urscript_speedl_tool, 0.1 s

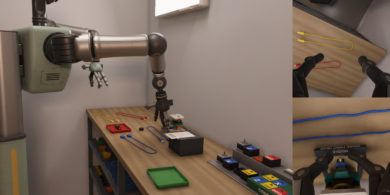R 107 389 1446, 16 99 5, -26 0 96, 30, tips 0 -25 145, 23 102 129, 0 23 146, -23 101 131. L -324 220 1785, 0 100 0, -65 0 76, 70, tips 0 44 145, 23 -102 129, 0 -43 147, -23 -103 129. Base. Camera 431, 0 16 99, 100 -2 0

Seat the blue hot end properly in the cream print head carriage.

speedl(in_tool([-0.024, 0.000, 0.003, 0.00, 0.00, 0.00]), a=5) # right
rq_move(194) # right
set_thumb([0.000, 0.000, 0.000]) # right
set_index([0.000, 0.000, 0.000]) # right
set_middle([0.000, 0.000, 0.000]) # right
set_ring([0.000, 0.000, 0.000]) # right
speedl(in_tool([0.000, 0.000, 0.000, 0.00, 0.00, 0.00]), a=5) # left
rq_move(113) # left
set_thumb([0.000, 0.000, 0.000]) # left
set_index([0.000, 0.000, 0.000]) # left
set_middle([0.000, 0.000, 0.000]) # left
set_ring([0.000, 0.000, 0.000]) # left
set_base([0.000, 0.000, 0.00])
